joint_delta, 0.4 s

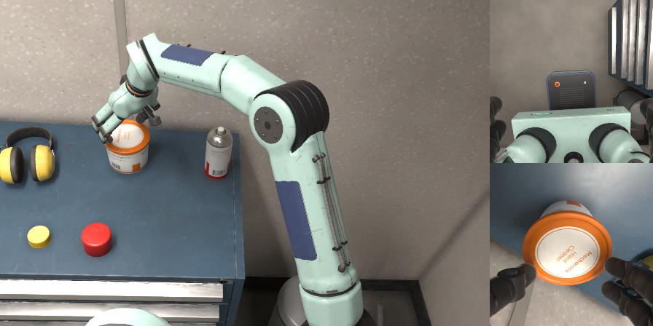R joints 42 18 -6 79 -24 54 -100, 493 -772 128, 28 -24 -93, 76 64 6, 77, tips 0 -52 176, 15 48 178, -15 47 178. L joints -54 14 -3 86 -51 116 102, 368 -15 358, 0 0 -100, 0 -100 0, 152, tips 0 92 177, 15 -91 178, -15 -91 178. Torso joints 538. Camera 328 93 1000, -11 -65 -75, -99 4 12

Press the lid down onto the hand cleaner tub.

R504502500507505488501499t500502500i500501500m500501500
